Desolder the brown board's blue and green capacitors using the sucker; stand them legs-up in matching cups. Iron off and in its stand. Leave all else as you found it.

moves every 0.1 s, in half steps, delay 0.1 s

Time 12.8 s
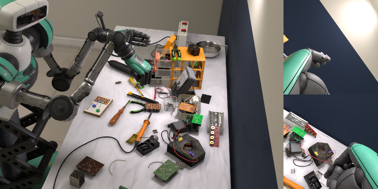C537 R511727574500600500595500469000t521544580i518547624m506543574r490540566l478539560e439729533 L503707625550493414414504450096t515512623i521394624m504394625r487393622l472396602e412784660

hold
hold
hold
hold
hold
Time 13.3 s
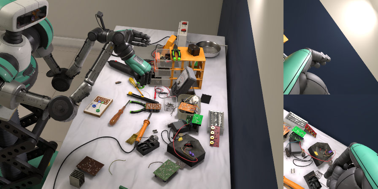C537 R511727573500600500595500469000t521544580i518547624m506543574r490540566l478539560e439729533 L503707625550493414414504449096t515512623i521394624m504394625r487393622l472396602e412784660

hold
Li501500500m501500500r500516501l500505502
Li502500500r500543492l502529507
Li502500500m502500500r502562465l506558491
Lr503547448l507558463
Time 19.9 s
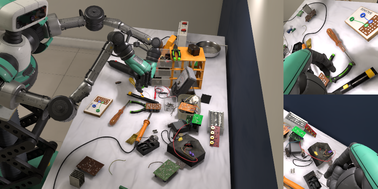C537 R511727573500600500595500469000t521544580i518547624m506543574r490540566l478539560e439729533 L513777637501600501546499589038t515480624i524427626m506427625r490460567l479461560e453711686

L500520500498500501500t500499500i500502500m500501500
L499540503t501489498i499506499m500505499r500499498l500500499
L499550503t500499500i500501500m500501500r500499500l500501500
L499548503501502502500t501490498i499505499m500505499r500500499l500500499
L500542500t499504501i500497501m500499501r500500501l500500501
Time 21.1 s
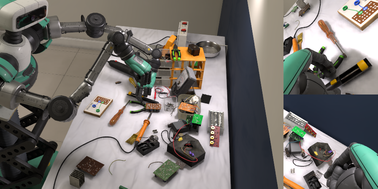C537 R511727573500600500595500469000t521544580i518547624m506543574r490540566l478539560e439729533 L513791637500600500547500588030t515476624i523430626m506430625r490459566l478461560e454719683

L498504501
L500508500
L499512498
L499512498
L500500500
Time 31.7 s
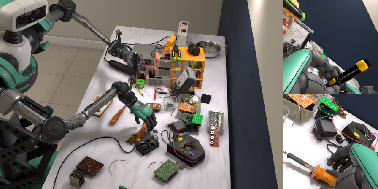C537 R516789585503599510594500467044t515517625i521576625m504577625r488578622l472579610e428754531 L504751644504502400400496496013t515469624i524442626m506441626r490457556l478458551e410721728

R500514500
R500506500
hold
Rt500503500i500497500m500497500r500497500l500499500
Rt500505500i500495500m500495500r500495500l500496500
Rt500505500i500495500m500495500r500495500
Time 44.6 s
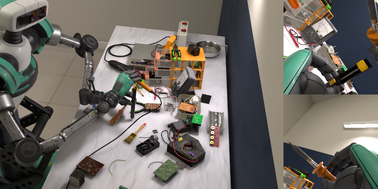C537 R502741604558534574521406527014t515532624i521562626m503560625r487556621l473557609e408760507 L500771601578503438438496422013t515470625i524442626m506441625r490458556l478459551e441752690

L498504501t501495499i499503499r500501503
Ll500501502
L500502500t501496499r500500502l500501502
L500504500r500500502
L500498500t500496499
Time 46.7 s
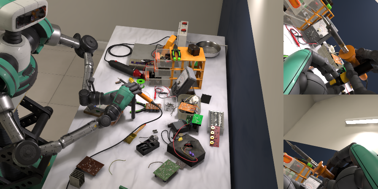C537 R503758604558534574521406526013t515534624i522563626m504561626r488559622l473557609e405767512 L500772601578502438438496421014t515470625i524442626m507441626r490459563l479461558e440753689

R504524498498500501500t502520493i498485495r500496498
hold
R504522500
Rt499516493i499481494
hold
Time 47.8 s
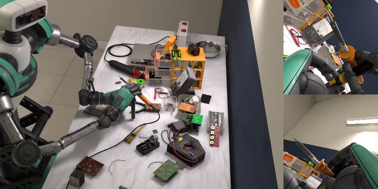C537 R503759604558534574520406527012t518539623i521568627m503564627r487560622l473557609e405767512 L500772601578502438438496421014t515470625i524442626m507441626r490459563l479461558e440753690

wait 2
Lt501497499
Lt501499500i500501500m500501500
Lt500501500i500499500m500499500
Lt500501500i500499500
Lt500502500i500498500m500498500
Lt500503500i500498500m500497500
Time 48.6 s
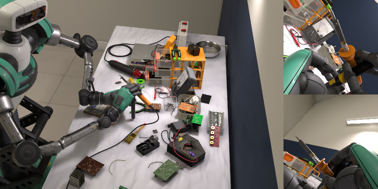C537 R503759604558534574520406527012t519540623i520569627m503564627r488560622l473557609e405767512 L500772601579502438438496421016t515471624i524440626m507439626r490459563l479461558e440753690

Lt500504500i500496500m500496500
R504522500 Lt500508500i499487499m500490500r500500501l500500501
Lt500510500i499486499m500488500r500500502
Lt501507500l500500502
Lt501503500
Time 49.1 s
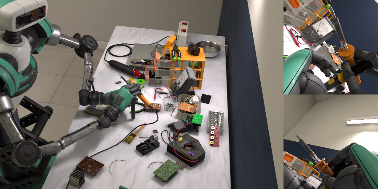C537 R503759604558534574520406527012t519540623i520569627m503564627r488560622l473557609e405767512 L500772600578502438438496422039t514481625i524427625m507427626r490459564l479461558e441753689

Lr500501501
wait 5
L505502502500512500500
L506502504502526499500
L510500506504536498500
L509500505502540499500
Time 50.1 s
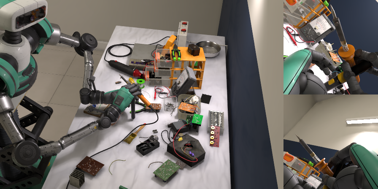C537 R503759604558534574520406527012t519540623i520569627m503564627r488560622l473557609e405767512 L500772600573502432432496427043t515482625i523424625m507425626r490460566l479461560e440751693

L509500505502540499500
L509502505504540498500e486460545
L511500504504540498500
L510500502504540498500
L510502502502540499500
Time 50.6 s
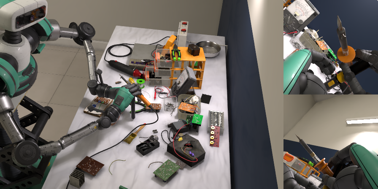C537 R503759604558534574520406527012t519540623i520569627m503564627r488560622l473557609e405767512 L501771601545502411411499455043t515482625i523424625m507425626r490460566l479461560e436741705

L510500502502542499500
L510500502504542498500
L510500502504540498500
L509500500503540501500
L509500500503540501500
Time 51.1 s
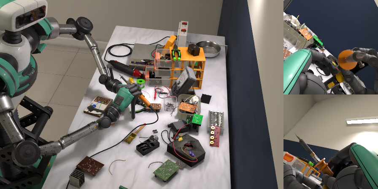C537 R503759604558534574520406527012t519540623i520569627m503564627r488560622l473557609e405767512 L501771600510504401401502490043t515482625i523424625m507425626r490460566l479461560e433737710

L508502498504540498500e535456481
L507502497504542498500
L507500497504542500500
L507500497504542500500
L506500499504540500500
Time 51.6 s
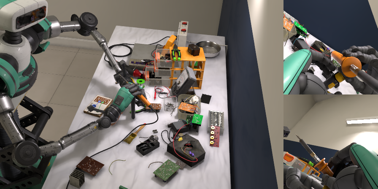C537 R503759604558534574520406527012t519540623i520569627m503564627r488560622l473557609e405768512 L502771600475506403403502525043t515482625i523424625m507425626r490460566l479461560e441728704

L505500497504540500500
L507500497504540500500
L509502496502540499500e528510438
L505502497502528499500e519516456
hold
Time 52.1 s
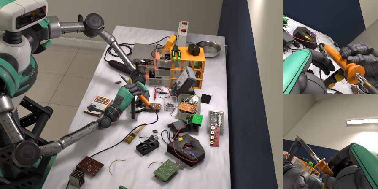C537 R503759604558534574520406527012t519540623i520569627m503564627r488560622l473557609e405767512 L502771600443509418418503557043t515482625i523424625m507425626r490460566l479461560e451724690

L502500499500502500500
hold
hold
L505504502
L508504503t500498500i500501500m500502499
L509506505t500494500i500504500m500506499
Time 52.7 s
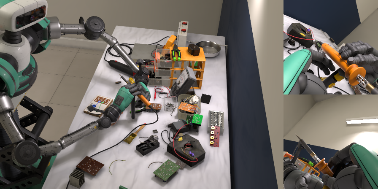C537 R503759604558534574520406527012t519540623i520569627m503564627r488560622l473557609e405767512 L502771600439510422421503562043t515482625i523424625m507425626r490460566l479461560e451725687

L509506505
Lt500495500i500504500m500505500
L504502500t500496500i500504500m500504500
Lt500496500i500504500m500504500
Lt500495500i500504500m500504500
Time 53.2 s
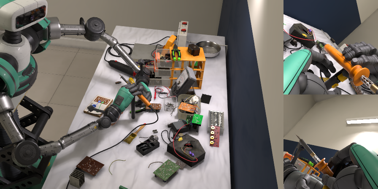C537 R503759604558534574520406527012t519540623i520569627m503564627r488560622l473557609e405767512 L503772601439510421421503562030t515476625i523430625m507432625r490460566l479461560e452726687

Lt499495500i500504500m500504500
Lt499495500i500504500m500504500
Lt500498500i500504500m500505500
Lt500501499i500504500m500499500
Lt500497499i501500500m500501500
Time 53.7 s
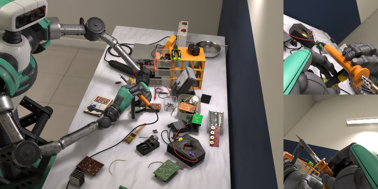C537 R503759604558534574520406527012t520540623i520569627m503564627r488559622l473557609e405767512 L503772601439510421421503562020t515471625i524436625m507437626r490460566l479461560e452726687

Lt500495499r500500499l500500499
Li500499500
Li499501499r500500498l500500498
Lt500497500m499502499
Li500501500
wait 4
L504504498
L505504497
hold
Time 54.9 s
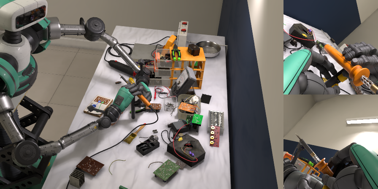C537 R503759604558534574520406527012t519540623i520569627m503564627r488559622l473557609e405767512 L503772601439510422421503562019t515470625i524435625m506436626r490460564l478461558e452726686

Lt499497499
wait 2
R503512501
R503502501
R500492500
R500490500 Lt500496499
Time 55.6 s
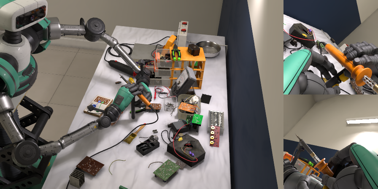C537 R503758604558534574521406527012t519539623i520568627m503564627r488559622l473557609e405767512 L504772601439510422421503562019t515471625i524436625m506437625r490460564l478461558e452726686

R500488500i500482495m501493497 Lt500497499
Ri500485496 L498502501
hold
hold
Rt500520492r499500500
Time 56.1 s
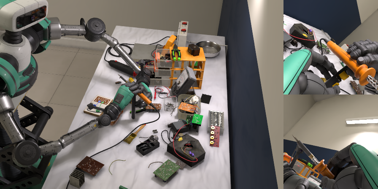C537 R503757604558534574521406527013t519536624i521566627m504562626r488558621l473557609e405766511 L504772601439510421421503562019t516470624i524435626m506436625r490460564l478461558e452726686

hold
R498494501
R498462501
R496430500
R483426484
R471442463
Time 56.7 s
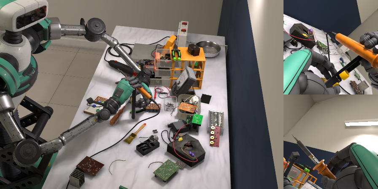C537 R502747604558534574521406527013t519536624i521566627m504562626r487558621l473557609e406764509 L504772601439510421421502562019t516470624i524435626m506436625r490460564l478461558e452726686

R464466444493504499500
R466488439484510499500 L500496500
R480504454477514498500 L500476500
R498508477471518496500 L501456502
R510510493470520497500 L510450511498490505500
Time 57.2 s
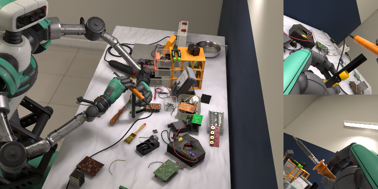C537 R496743591564542564523410537013t519536624i521566627m504562626r487558621l473557609e399755496 L504769601439510422421502562019t515470624i524435626m506436625r490460564l478461558e452725687

R515510499468520498500 L521456521498480510500
R519510502468520498500t501520492m500495498r501499500 L528472526499472512500
R519512502468520498500 L532488529499470512500
R517512503468520498500 L534498530497468512500
R517512503468520498500t501521491 L534498530497466512500
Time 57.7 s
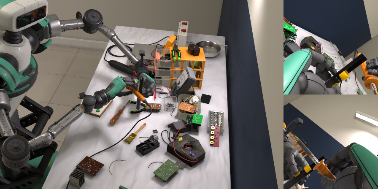C537 R501746590575555537529423556013t519536624i521566627m504562626r488558622l473557609e403747493 L511761606456504410410495544019t515470624i524435626m506436625r490460564l478461558e448720696

R517512503468520498500 L534498530498466514500
R517512503470520497500 L534496530498466514500
R517512503470520497500t501519492i499484495e537478518 L534498528497466512500
R519512502468520498500e539480521 L534498528497466512500e483504524
R520512504468520498500e540486527 L534498528498468514500
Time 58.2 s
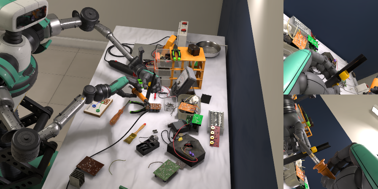C537 R506750589580560506539440570013t520536623i521566627m504562626r488558622l473557609e412741496 L521761614485498401402484515019t515470624i524435626m506436625r490460564l478461558e442721704

R520514506469520500500t500520492r500498499 L534496528497466512500
R520514504468520498500 L534500528495466513500
R520514504468520498500 L532502529497468512500
R518516505470520497500 L523516520498476510500
R520514504470520497500 L512530512499486507500
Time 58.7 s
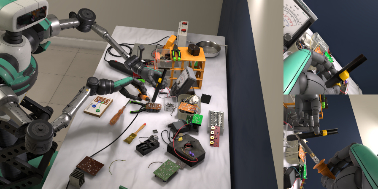C537 R511754589579555474552461576012t520536623i521566627m504562626r488557621l473557609e422739505 L531761621514496401405473488019t515470624i524435626m506436625r490460564l478461558e438725709

R520518506468520498500 L507524505
R522518509468520498500 L503506501500498500500
R525524519472518498500
R525532530479514499500e530502563
R523534538488506499500
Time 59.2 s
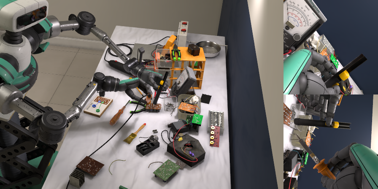C537 R517759591574543448564480574012t520536623i521566627m504562626r488557621l473557609e431739518 L532765622518496402406471484019t515470624i524435626m506436625r490460564l478461558e437729709

R518528538
R509518524500500500500
hold
hold
hold
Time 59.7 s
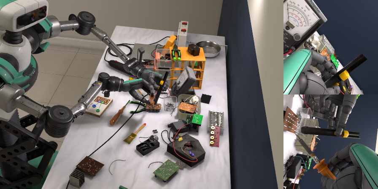C537 R521764597573541445566482573012t520536623i521566627m504562626r488557621l473557609e434740528 L532765622518496402406471484019t515470624i524435626m506436625r490460564l478461558e437729709

hold
hold
L498496501
hold
hold
hold
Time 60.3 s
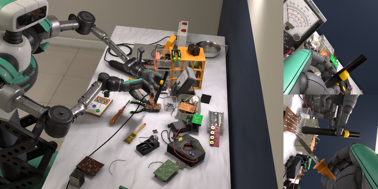C537 R521764597573541445566482573012t520536623i521566627m504562626r488557621l473557609e434740528 L532765622518496402406471484019t515470624i524435626m506436625r490460564l478461558e437729709

R504508505 L496502500
R506516508 L492504502
R506518508 L492506502
R505514506 L494504501
R503510505 L494504501
R499506503 L492504502
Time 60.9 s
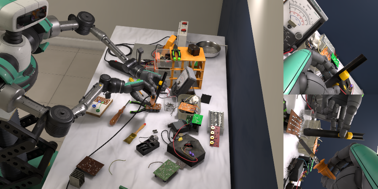C537 R522768598573541445566482573012t520536623i521566627m504562626r488557621l473557609e434742531 L531766622518497402406471484019t515470624i524435626m506436625r490460564l478461558e436730710

R498502501 L492504502
L495504503
R500500500t500521491r500500501 L496502502
hold
hold
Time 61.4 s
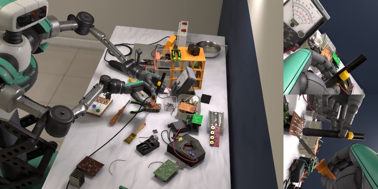C537 R522769599573541445566482573012t520537623i521566627m504562626r488557621l473557609e434742531 L529767623518497402406471484019t515470624i524435626m506436625r490460564l478461558e435731711

Rr500498499
hold
hold
R500500500
hold
